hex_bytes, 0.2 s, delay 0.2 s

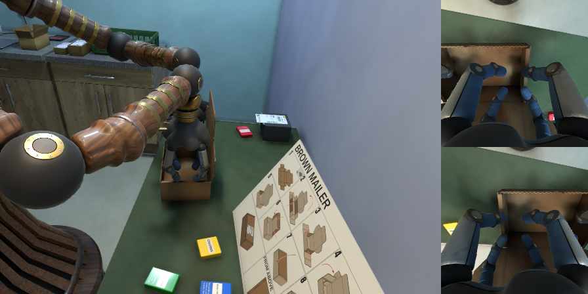R -67 560 704, 0 100 -2, 63 1 77, 56, tips 0 -38 179, 37 0 179, 0 38 179, -38 0 179. L -86 561 871, -1 100 1, -77 -2 64, 53, tips 0 35 178, 37 0 179, 0 -37 179, -34 0 177. Base. Camera 1453, 4 55 83, 100 -6 0

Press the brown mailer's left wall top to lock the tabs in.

75E71B7137F27F87FCB2C80080E7F68008008008008008008168107F77538F1711800800800AE38008008008008008008008008008168017FF800800800
